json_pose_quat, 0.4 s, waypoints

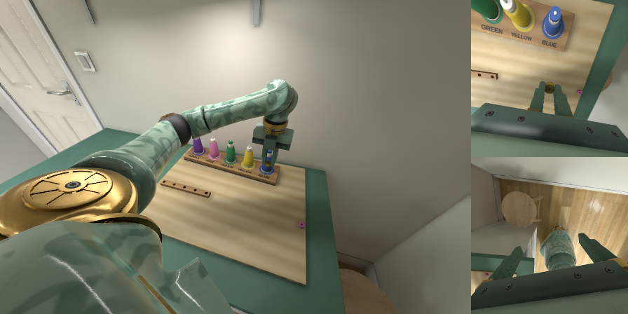R 388 -326 220, 0 0 -100, -65 -76 1, 110. L 500 300 188, -1 -1 -100, 44 -90 0, 18. Base. Head 48 39. Camera 138 64 546, 52 58 -63, 74 -67 0
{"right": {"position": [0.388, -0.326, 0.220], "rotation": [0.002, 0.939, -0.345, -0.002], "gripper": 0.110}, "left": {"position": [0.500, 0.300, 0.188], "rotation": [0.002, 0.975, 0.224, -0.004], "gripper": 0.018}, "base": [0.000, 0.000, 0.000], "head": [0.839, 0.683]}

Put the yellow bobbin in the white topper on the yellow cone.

{"left": {"position": [0.545, 0.406, 0.192], "rotation": [-0.001, 0.974, 0.225, -0.002], "gripper": 0.012}, "head": [0.837, 0.684]}
